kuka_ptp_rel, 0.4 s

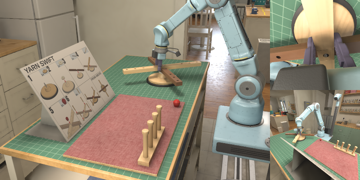R joints 11 20 -5 110 -5 54 -71, 506 -103 82, 8 7 -99, 58 -82 -1, 32. Torso joints 454. Base. Camera 152 1213 551, 32 -86 -40, -94 -34 -2

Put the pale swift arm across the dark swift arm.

PTP_REL {A1 0.24, A2 0.15, A3 0.13, A4 0.38, A5 0.56, A6 -0.72, A7 -0.20}
GRIP(0.0)
